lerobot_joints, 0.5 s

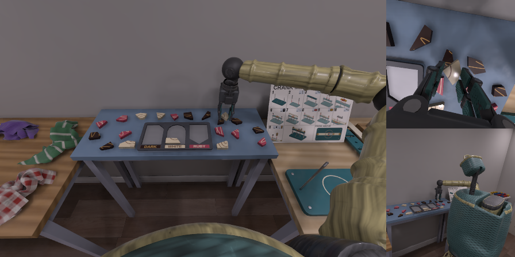R joints 108 63 72 111 -83 -86 70, 682 -347 68, 1 0 -100, -40 -92 0, 37. Torso joints 573. Head -16 44. Camera 130 -24 565, 69 -20 -69, -28 -96 0
{"j1.pos": 108.2, "j2.pos": 63.1, "j3.pos": 72.0, "j4.pos": 111.5, "j5.pos": -83.4, "j6.pos": -85.6, "j7.pos": 70.3, "grip.pos": 33, "t1.pos": 572.6, "pan.pos": -16.1, "tilt.pos": 43.7}

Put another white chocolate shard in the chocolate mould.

{"j1.pos": 105.7, "j2.pos": 52.7, "j3.pos": 74.9, "j4.pos": 111.4, "j5.pos": -82.5, "j6.pos": -83.9, "j7.pos": 27.2, "grip.pos": 30, "t1.pos": 572.6, "pan.pos": -16.0, "tilt.pos": 43.7}
